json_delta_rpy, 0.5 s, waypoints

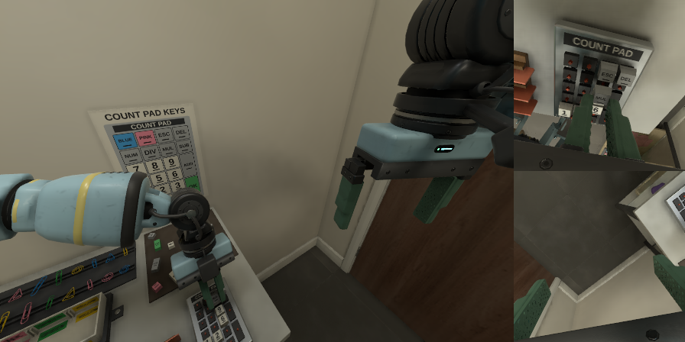R 385 -197 305, 0 0 -100, 0 100 0, 110. L 420 64 58, -33 -17 -93, 46 -89 0, 15. Base. Camera 225 -8 472, 87 -8 -49, -9 -100 0

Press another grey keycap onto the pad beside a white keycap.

{"right": {"position": {"x": 0.2, "y": 0.0, "z": 0.0}}, "left": {"position": {"x": 2.0, "y": -0.2, "z": -14.0}, "rotation": {"roll": -0.2, "pitch": 0.0, "yaw": 0.0}, "grip": 0.11}, "base": {"forward": 0.2, "left": -0.2, "turn_left": 0.0}}
